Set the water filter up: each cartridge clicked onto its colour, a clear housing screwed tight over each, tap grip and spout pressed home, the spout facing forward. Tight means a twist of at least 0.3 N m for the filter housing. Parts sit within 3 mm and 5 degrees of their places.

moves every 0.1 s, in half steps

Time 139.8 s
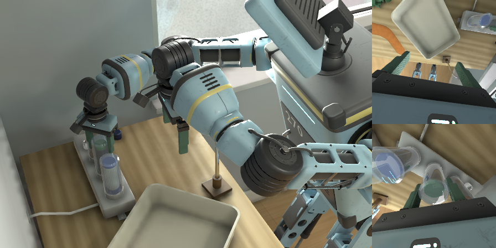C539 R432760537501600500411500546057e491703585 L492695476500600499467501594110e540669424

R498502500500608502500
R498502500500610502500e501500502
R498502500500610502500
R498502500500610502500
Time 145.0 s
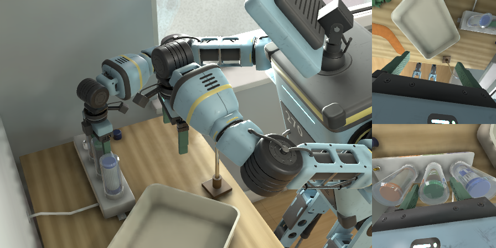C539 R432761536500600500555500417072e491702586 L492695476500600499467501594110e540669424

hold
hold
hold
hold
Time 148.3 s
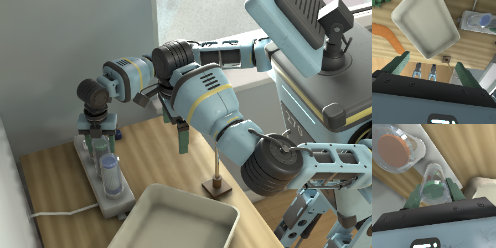C539 R432762536500600500599500486057e492707585 L492695476500600499467501594110e540669424

R498502500500604500500
R498502500500572500500
R498502500500536500515
R500502500500514500500
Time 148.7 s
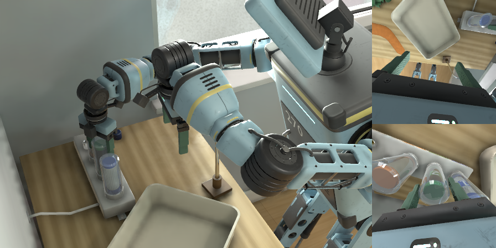C539 R432762536500600500583500444072e492708585 L492695476500600499467501594110e540669424

R500502500
hold
hold
R500500500500460500500
R500502500500420500500e500492502
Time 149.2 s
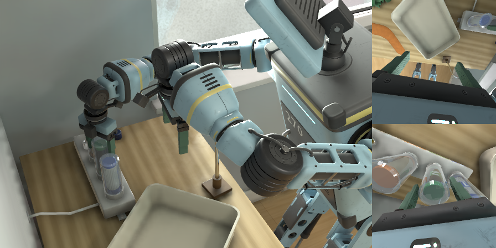C539 R432762536500600500588500453072e492708585 L492695476500600499467501594110e540669424

R500502500500406500500
R500500500500406500500
R502502500502406500500
R500500500502406500500
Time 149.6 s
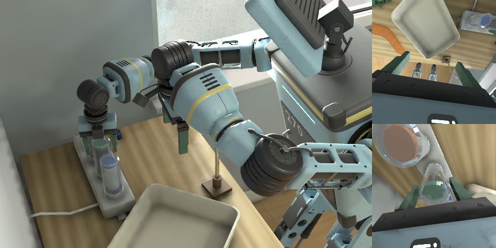C539 R432762536500600500597500523072e492707585 L492695476500600499467501594110e540668424

R500500502500404500500e498492501
R500500500500410500500
R500500500500436500500
R500500500500468500483
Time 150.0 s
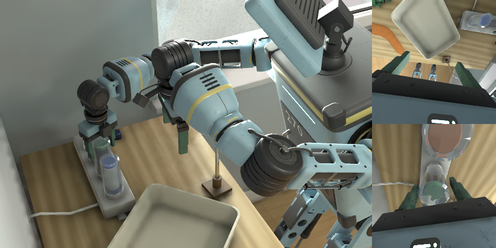C539 R432762536500600500566500575072e492706585 L492695476500600499467501594110e540669424

R500500500500488500500
R500500500500496500500
hold
hold
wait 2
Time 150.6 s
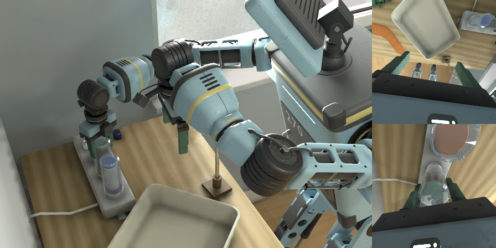C539 R432762536500600500561500579057e492706585 L492695476500600499467501594110e540669424

R500502500500536500500
R500504500500572500500
R500504500500584500497e500500498
R500504500500586500500
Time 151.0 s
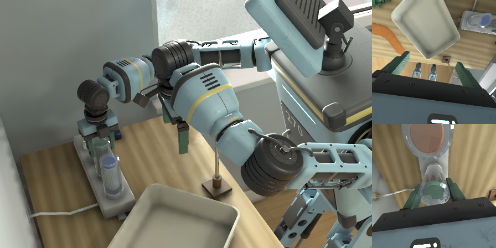C539 R432763536500600500588500547057e492706585 L492695476500600499467501594110e540668424

R500504500498588500500
R500504502498588500500
R500502502498588501500
R500502502500586502500e499502504
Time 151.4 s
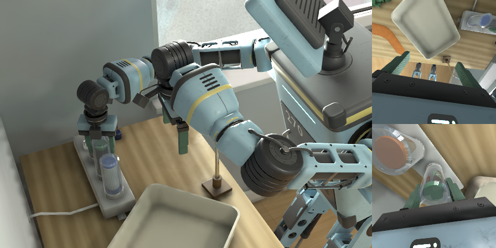C539 R432763536500600500599500485057e492707585 L492695476500600499467501594110e540668424

R500502502500566502500
R500502502500544502504
R500502500500530502500
R498502500500522500500
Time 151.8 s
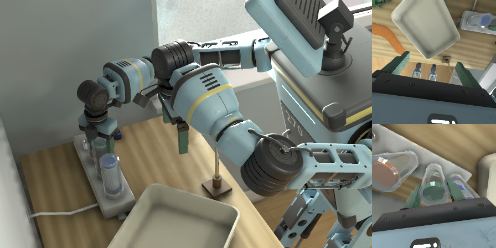C539 R432763537500600500588500452057e492708585 L492695476500600499467501594110e540669424

R498502500500520502500
R500502500500518502504
hold
R500502502
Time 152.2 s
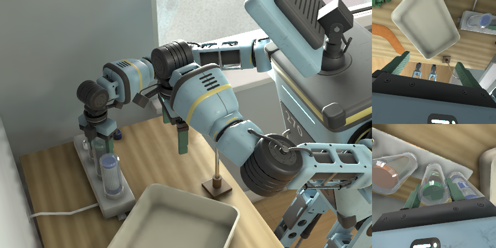C539 R432763536500600500585500447057e492708585 L492695476500600499467501594110e540669424

hold
hold
R500502502500512500516
hold
hold
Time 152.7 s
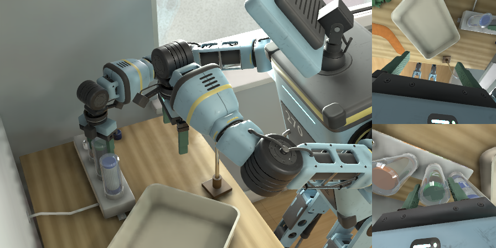C539 R432763537501600500583500445071e492708585 L492695476500600499467501594110e540669424

hold
hold
hold
R500476500500498500500
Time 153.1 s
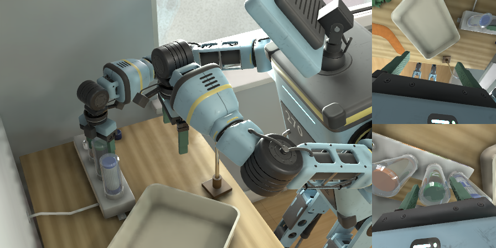C539 R432763537500600500582500443072e492708585 L492695476500600499467501594110e540668424

R500450500500494500500
R500424508500490500500
R503418523500488500486e499458522
R503438558500490500500e507466549
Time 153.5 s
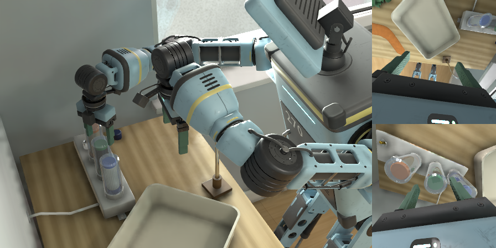C539 R432748539500600500585500448070e492701587 L492695476500600499467501594110e540669424

R503470591500490500500
R503496610500488500500
R504514608500488500500
R503538599500488498500
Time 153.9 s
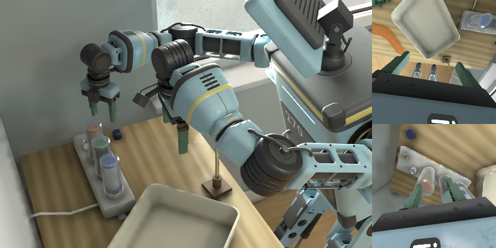C539 R433746561500600500590500455058e497700604 L492695476500600499467501594110e540669424

R502556589500488498500
R501572582500490500500
R500578578500490500500e526522539
R503582577500488500500e523518534
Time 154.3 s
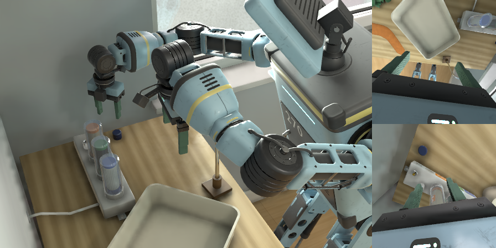C539 R433761579500600500593500463058e502706614 L492695476500600499467501594110e540669424

R502578572500490500500
R501576566502490500500
R500566551500490502500
R500552535500492500500
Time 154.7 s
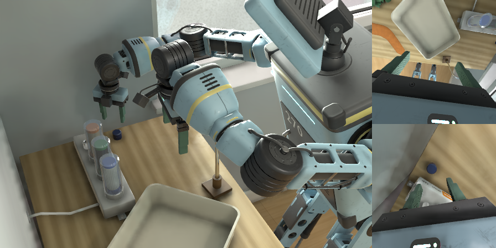C539 R434777594500600500596500471058e506710618 L492695476500600499467501594110e540669424

R499538520500494500500
R500520508
hold
hold
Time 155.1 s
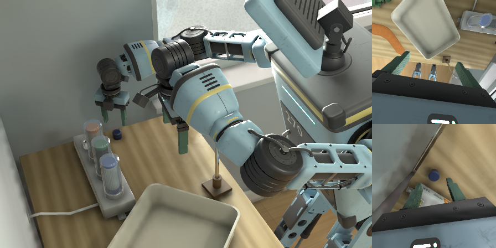C539 R434782596500600500596500474058e506712618 L492695476500600499467501594110e540669424

hold
R500526498
R500550498
R500558498
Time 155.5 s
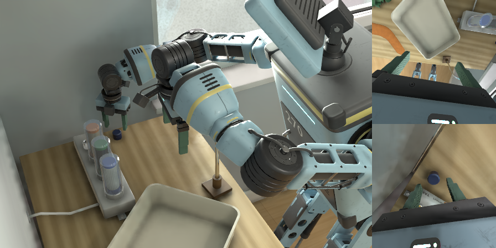C539 R434789596500600500596500474058e506715617 L492695476500600499467501594110e540669424

R498552500
R500540500
R500526500
R500514500
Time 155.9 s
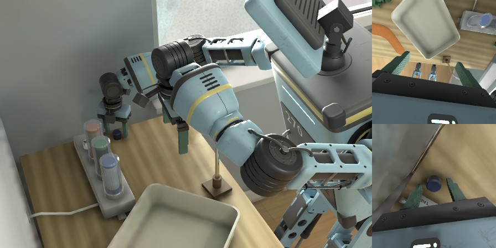C539 R434797596500600500596500474058e506719614 L492695476500600499467501594110e540669424

hold
hold
R500498500500500500463
hold
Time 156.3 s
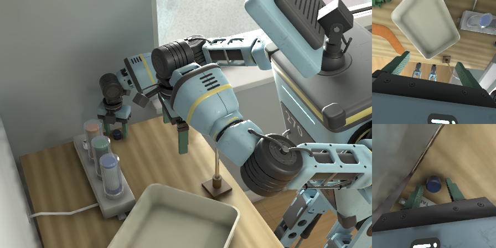C539 R434797596500600500596500474049e506719613 L492695476500600499467501594110e540669424

hold
hold
hold
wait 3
R500478498
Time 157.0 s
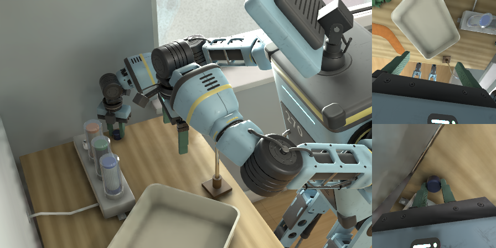C539 R434797596500600500596500474031e506719613 L492695476500600499467501594110e540669424

R502452492
R502426482e502462519
R505414470
R508406459
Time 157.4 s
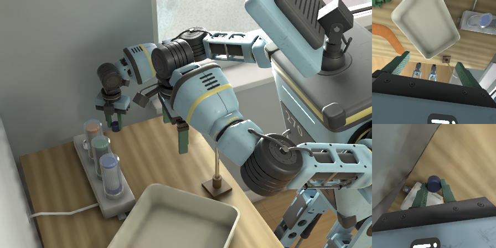C539 R434782592500600500596500474031e506712617 L492695476500600499467501594110e540668424

R510410447
R508410438
R510412432
R510416430
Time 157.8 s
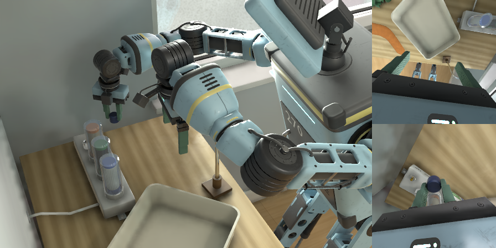C539 R436763579500600500596500474031e504706616 L492695476500600499467501594110e540669424

R510418432e481468477
R510426439
R508434447
R506450458
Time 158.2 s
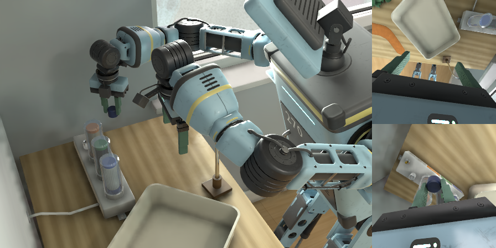C539 R438746566500600500596500474031e500700611 L492695476500600499467501594110e540669424

R504466472
R503484486
hold
hold
hold
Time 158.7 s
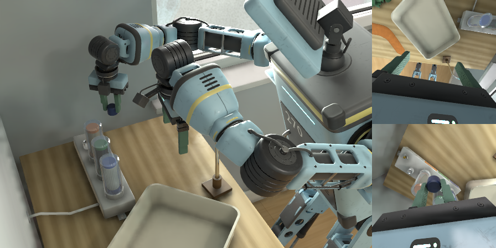C539 R439741562500600500596500474031e499699609 L492695476500600499467501594110e540669424

hold
B500498501
B500492505
B500485509
B499477513
